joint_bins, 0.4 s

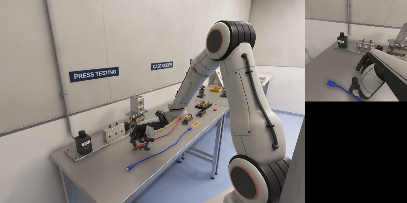R joints 8 21 121 -91 -48 112, 580 120 42, -17 48 -86, 94 34 1, 14, tips 24 41 155, 24 92 157, 8 61 105, -14 58 93, -31 56 85. Torso joints 498. Base. Camera -102 382 529, 85 -44 -30, -46 -89 -1

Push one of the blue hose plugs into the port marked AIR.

123 101 166 144 139 109 25 128 128 128 128 128 128 128 129 128 128 128 128 128 128 128 128 128 128 128
